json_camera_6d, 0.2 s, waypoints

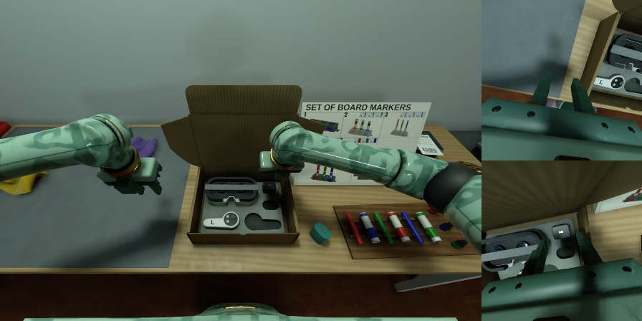R 107 42 605, 0 38 92, 100 -2 1, 51. L -239 76 503, 0 53 85, 100 -1 0, 35. Base. Head 0 50. Camera 624, 0 -64 -77
{"right": {"position": [0.107, 0.042, 0.605], "rotation": [-0.025, -0.924, 0.382, 1.000, -0.023, 0.010], "gripper": 0.051}, "left": {"position": [-0.239, 0.076, 0.503], "rotation": [-0.007, -0.846, 0.533, 1.000, -0.006, 0.002], "gripper": 0.035}, "base": [0.000, 0.000, 0.000], "head": [-0.001, 0.874]}

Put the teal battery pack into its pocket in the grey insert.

{"right": {"position": [0.131, 0.059, 0.571], "rotation": [-0.107, -0.894, 0.436, 0.994, -0.098, 0.044], "gripper": 0.053}, "left": {"position": [-0.239, 0.076, 0.503], "rotation": [-0.006, -0.847, 0.532, 1.000, -0.006, 0.002], "gripper": 0.035}, "base": [0.000, 0.000, 0.000], "head": [-0.001, 0.874]}
